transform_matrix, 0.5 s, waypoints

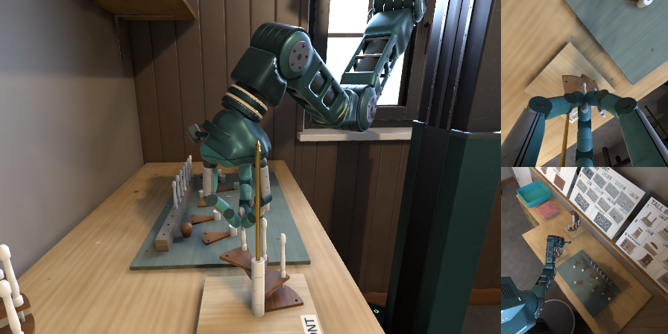R 473 379 140, -6 -3 -100, -95 -30 6, 1, tips 0 -9 152, 8 4 152, -7 4 152. Base. Camera 473 779 337, -3 -96 -28, -100 3 -1
matrix: 0.302 -0.952 -0.055 0.473 -0.953 -0.301 -0.032 0.379 0.014 0.062 -0.998 0.140; gripper: 0.001; thumb: 0.000 -0.009 0.152; index: 0.008 0.004 0.152; middle: -0.007 0.004 0.152
base: 0.000 0.000 0.000

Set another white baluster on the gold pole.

matrix: 0.302 -0.950 -0.076 0.474 -0.953 -0.300 -0.040 0.380 0.015 0.084 -0.996 0.139; gripper: 0.006; thumb: 0.000 -0.012 0.152; index: 0.010 0.006 0.153; middle: -0.009 0.005 0.152
